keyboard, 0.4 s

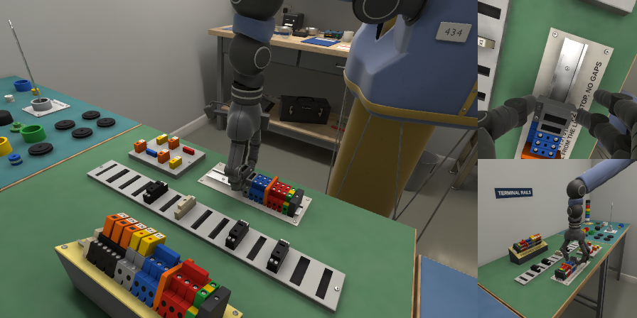R 24 371 492, -1 100 0, 29 1 96, 61, tips 0 -38 176, 15 58 178, -15 33 178. Camera 418, 3 56 83, 100 -5 0

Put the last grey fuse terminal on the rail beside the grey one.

> d5 f4 s2 e1 x15
